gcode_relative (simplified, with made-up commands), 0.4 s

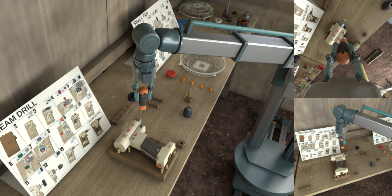R 682 -600 262, 0 0 -100, -65 76 0, 31. Base. Camera 1345 -275 920, -67 -31 -67, -46 89 5

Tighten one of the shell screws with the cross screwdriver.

G91 G1 X-0.9 Y1.4 Z-0.8 A0.0 B0.0 C50.6 S22.5
